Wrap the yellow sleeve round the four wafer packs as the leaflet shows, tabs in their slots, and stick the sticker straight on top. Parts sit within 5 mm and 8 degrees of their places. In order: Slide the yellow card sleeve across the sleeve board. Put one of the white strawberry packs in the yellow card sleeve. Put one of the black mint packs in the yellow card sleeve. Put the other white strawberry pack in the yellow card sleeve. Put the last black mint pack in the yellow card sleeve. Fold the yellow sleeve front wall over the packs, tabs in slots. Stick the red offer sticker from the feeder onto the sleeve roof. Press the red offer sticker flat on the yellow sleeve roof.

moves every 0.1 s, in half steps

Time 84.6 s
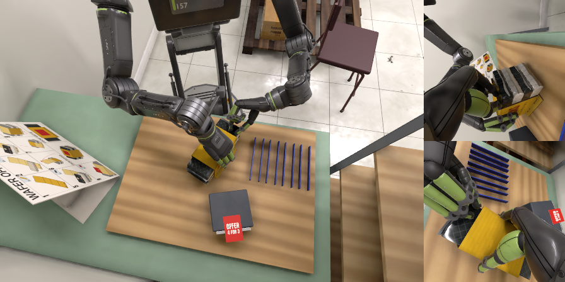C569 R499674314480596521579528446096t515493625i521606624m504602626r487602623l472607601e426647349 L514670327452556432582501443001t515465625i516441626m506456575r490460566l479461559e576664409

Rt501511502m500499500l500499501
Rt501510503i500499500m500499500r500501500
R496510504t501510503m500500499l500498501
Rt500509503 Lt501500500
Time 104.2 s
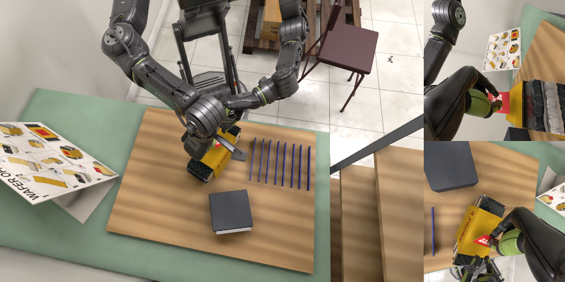C569 R496654309532582547438556445000t515541624i517552626m506544569r490541561l479540556e442608355 L502659323458564436590538479000t515464624i516442626m506456575r490460566l479461559e568653414

R507512519486490497500e474506502 L482516493500504500500
R498518500492496499500e492504501 L486514495500504500500
R493520489 L492508497
R493522489500500500500
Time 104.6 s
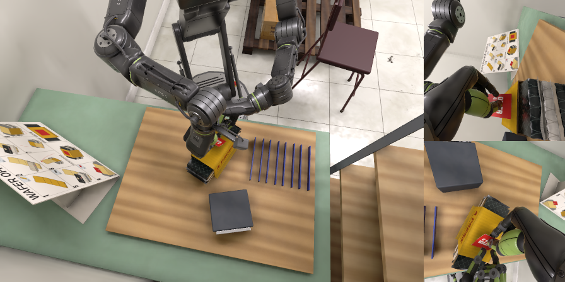C569 R496658310531585543441552439000t515541624i517552626m506544569r490541561l479540556e438610356 L498663321456565438589538477000t515464624i516442626m506456575r490460566l479461559e564652412

R493520491
R494518496
R494516496
R496514496
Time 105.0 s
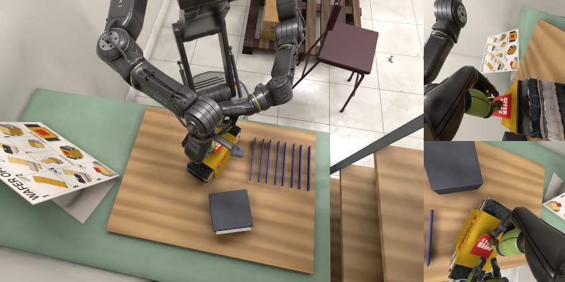C569 R495662308531585543441553439000t515541624i517552626m506544569r490541561l479540556e439612356 L498663321456564438589538477000t515464624i516442626m506456575r490460566l479461559e564652412

R500508500
hold
hold
hold
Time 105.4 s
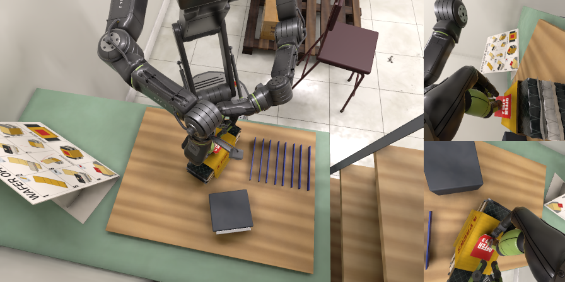C569 R494664307531585543441552439000t515541624i517553626m506544569r490541561l479540556e439612356 L498663321456565438589538477000t515464624i516442626m506456575r490460566l479461559e564652412

L498506498
L494516494e497492492
L494516496e501490492
L498514498e502492494
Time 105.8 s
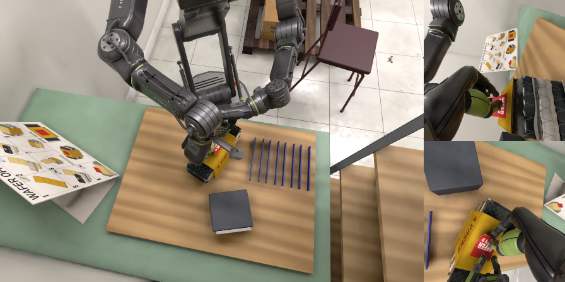C569 R494664307531585543441552439000t515541624i517553626m506544569r490541561l479540556e439612356 L497666319456565438589538477000t515464624i516442626m506456575r490460566l479461559e564651411

L500510500e502494496
L502508502e502496496
L502506502t501501500e500498498
R500498502 Le498498498
